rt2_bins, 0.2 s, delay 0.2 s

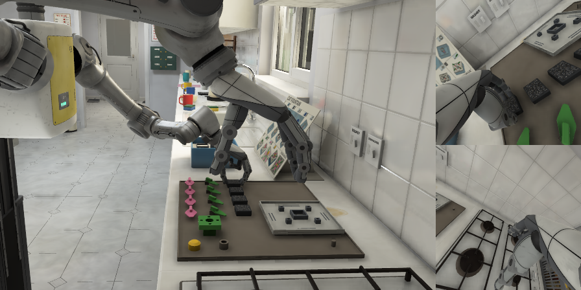R 547 -526 302, 0 0 -100, 98 -18 0, 104, tips 9 -10 133, 25 112 135, 6 113 135, -11 113 131. L 614 162 31, 0 0 -100, -100 1 0, 38, tips 14 -24 134, 26 -78 135, 7 -78 135, -11 -44 64. Base. Camera 434 -1070 479, 10 96 -25, 100 -9 3

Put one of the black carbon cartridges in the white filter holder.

0 128 128 128 128 128 128 0 128 128 128 128 128 128 128 128 128 128 128 128 128 155 156 126 130 91 197 128 133 130 128 126 128 128 126 129 128 128 127 128 128 128
